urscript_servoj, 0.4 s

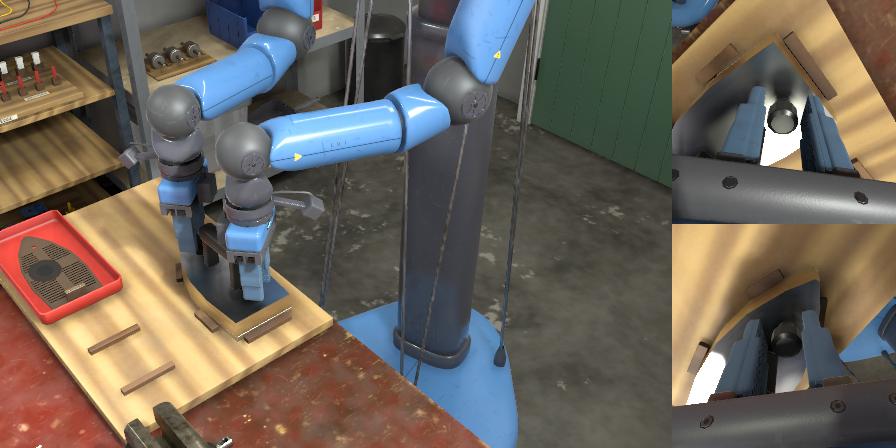R joints -6 -2 99 0 -98 -108, 423 -177 866, 0 0 -100, -91 -41 0, 32. L joints -33 14 79 0 -94 -33, 456 -23 865, 0 1 -100, 91 42 1, 32. Torso joints 784. Base. Camera 1129 570 1623, -67 -45 -59, -55 84 -1
servoj([-0.1117, -0.0316, 1.7340, 0.0014, -1.7040, -1.8851]) # right
rq_move(169) # right
servoj([-0.5688, 0.2496, 1.3831, -0.0067, -1.6328, -0.5727]) # left
rq_move(169) # left
set_torso([0.784])
set_base([0.000, 0.000, 0.0000])

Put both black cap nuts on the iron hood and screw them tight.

servoj([-0.1100, -0.0430, 1.7445, 0.0036, -1.7004, -1.4906]) # right
rq_move(215) # right
servoj([-0.5599, 0.2596, 1.3677, -0.0027, -1.6275, -0.9788]) # left
rq_move(222) # left
set_base([0.000, 0.000, -0.0002])
